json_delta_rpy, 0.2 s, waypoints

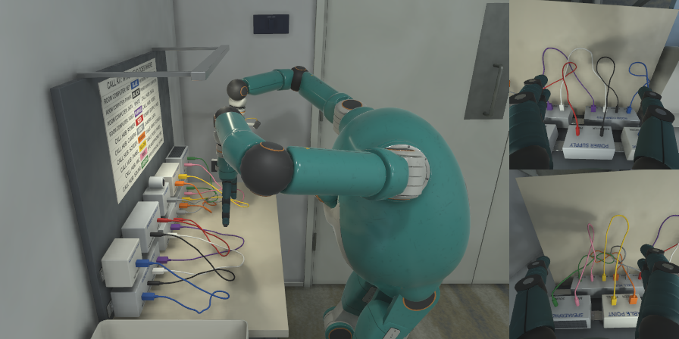R 432 -312 202, 5 0 -100, -1 100 0, 126, tips 0 -76 145, 12 74 146, -12 74 147. L 429 93 203, 4 0 -100, 0 100 0, 126, tips 0 76 145, 12 -74 146, -12 -75 147. Base. Camera 339 1010 682, 2 -93 -38, -100 -2 -1

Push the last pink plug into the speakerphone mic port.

{"right": {"position": {"x": -1.0, "y": 1.1, "z": -0.4}, "rotation": {"roll": 0.1, "pitch": 0.3, "yaw": 0.0}, "thumb": {"thumb_x": 0.0, "thumb_y": 0.1, "thumb_z": 0.1}, "index": {"index_x": 0.0, "index_y": -0.3, "index_z": -0.1}, "middle": {"middle_x": 0.0, "middle_y": -0.2, "middle_z": -0.7}}, "left": {"position": {"x": -0.3, "y": -0.4, "z": 0.2}, "rotation": {"roll": -0.2, "pitch": -0.1, "yaw": 0.0}, "thumb": {"thumb_x": 0.0, "thumb_y": -0.1, "thumb_z": 0.0}, "index": {"index_x": 0.0, "index_y": 0.5, "index_z": 0.0}, "middle": {"middle_x": 0.0, "middle_y": 0.1, "middle_z": 0.1}}, "base": {"forward": -0.1, "left": 0.0, "turn_left": 0.0}}
